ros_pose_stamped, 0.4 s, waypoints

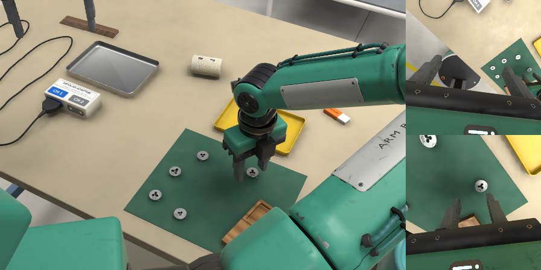R 463 -392 45, -1 0 -100, 34 -94 0, 46. L 615 -64 310, 0 0 -100, 0 -100 0, 110. Camera -104 -193 784, 67 -12 -73, -16 -99 1
right_pose: {position: {x: 0.4635, y: -0.3921, z: 0.0448}, orientation: {x: 0.985, y: 0.174, z: -0.005, w: 0.000}}
right_gripper: {position: 0.0459}
left_pose: {position: {x: 0.6154, y: -0.0638, z: 0.3100}, orientation: {x: -1.000, y: 0.000, z: 0.001, w: 0.001}}
left_gripper: {position: 0.1100}

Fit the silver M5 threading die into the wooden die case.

right_pose: {position: {x: 0.4838, y: -0.4044, z: 0.0401}, orientation: {x: 0.984, y: 0.176, z: -0.004, w: 0.001}}
left_pose: {position: {x: 0.6152, y: -0.0637, z: 0.3101}, orientation: {x: -1.000, y: 0.000, z: 0.000, w: 0.000}}
